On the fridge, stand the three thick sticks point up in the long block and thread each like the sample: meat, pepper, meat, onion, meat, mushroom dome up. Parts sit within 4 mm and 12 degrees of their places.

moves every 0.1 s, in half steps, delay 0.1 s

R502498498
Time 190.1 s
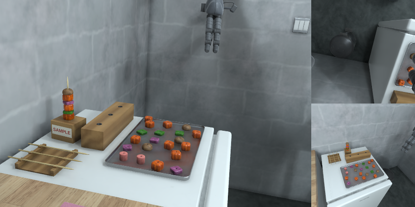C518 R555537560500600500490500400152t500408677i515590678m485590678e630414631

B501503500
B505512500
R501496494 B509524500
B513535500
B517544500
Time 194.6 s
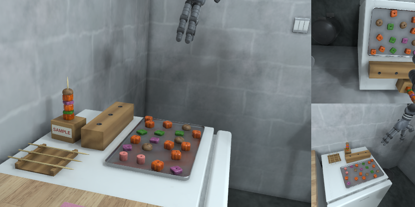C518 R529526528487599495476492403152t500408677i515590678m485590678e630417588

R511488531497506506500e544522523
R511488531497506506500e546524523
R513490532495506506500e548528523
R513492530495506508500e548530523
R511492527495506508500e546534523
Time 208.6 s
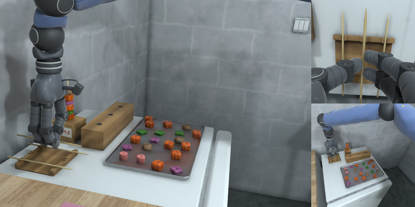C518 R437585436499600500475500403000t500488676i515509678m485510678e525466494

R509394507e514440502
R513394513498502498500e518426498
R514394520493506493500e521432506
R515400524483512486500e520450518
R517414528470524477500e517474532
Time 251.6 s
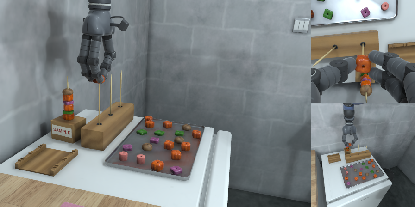C518 R462551469500600500460500409018t500478676i515518678m485520678e547433530

R502540498
R502552498
R502562498
R502566496
R502564496500500500500
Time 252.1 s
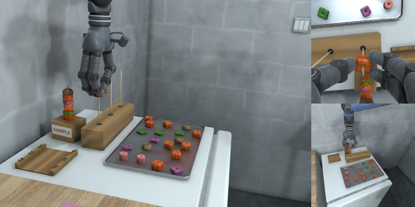C518 R462566469500600500460500409018t500478676i515518678m485520678e543443531

R502560496
R502550498
R502536498
R502522498
hold
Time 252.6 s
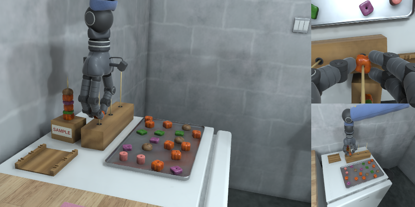C518 R462580469500600500460500409018t500478676i515518678m485520678e541451531

R502498496
hold
hold
hold
hold
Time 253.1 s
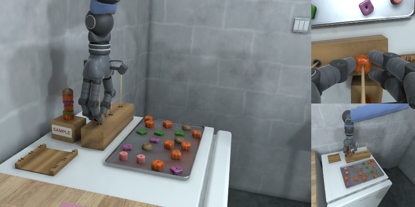C518 R462581469500600500460500409018t500478676i515518678m485520678e540452531

R502496498t500504499i500497499m500497499
Rt500501500i500500501m500500501
R502494498t500498500i500502500m500502500
R502492498t500497500i500503500m500503500
R502478498t500496499i500504499m500504499
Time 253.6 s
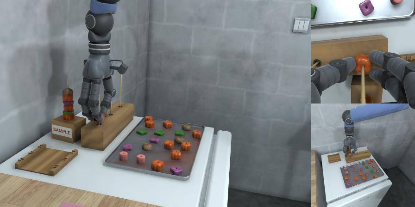C518 R462580469500600500460500409022t500476676i515519678m485521679e541452532

R502460498t500495500i500508500m500506500
R502434498t500497500e509466495
R502416498m500503500e513454493
R502406496e515454494
R502410496e513458491
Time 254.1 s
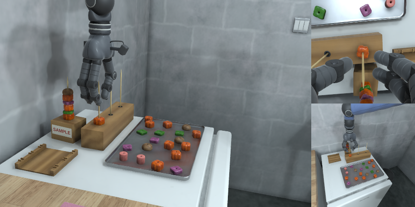C518 R462565469499600500460500409033t500472676i515527678m485527678e544444532

R502426496e511466491
R506446497
R523474491500496500500
R542496481500492500500
R563516475500488498500
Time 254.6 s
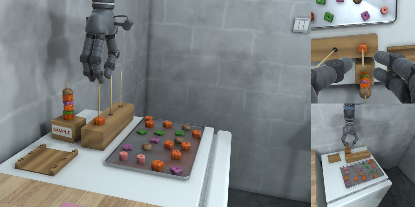C518 R465551468499600500462499408033t500472676i515527678m485527678e548434533

R578528468500484498500e508504519
R586536465500480500500
R591540464500476500500
R591546464500474498500
R589548464500474498500e497518510
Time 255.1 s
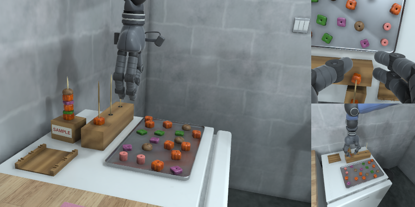C518 R487561459499600500479500402033t500472676i515527678m485527678e551435538

R586550465500476500500e495518506
R586550465498478500500e492526503
R584554467498480498500e488532503
R580560469498484498500e482536496
R565562473
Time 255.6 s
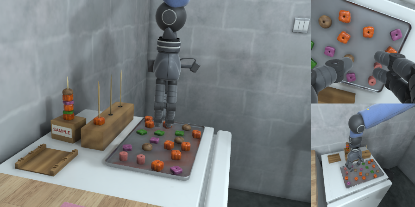C518 R511576450499600500501500400033t500472676i515527678m485527678e549441539

R549558479
R527548489
R511536495
R504518498
R502504498
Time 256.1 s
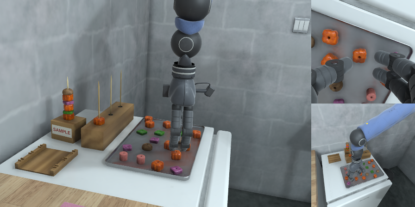C518 R519590447500600500502500400033t500472676i515527678m485527678e544450537

hold
hold
R502502500500512500500
R502508504500524500500e500512502
R504512504500532500500e500514504
R506510505500534500500
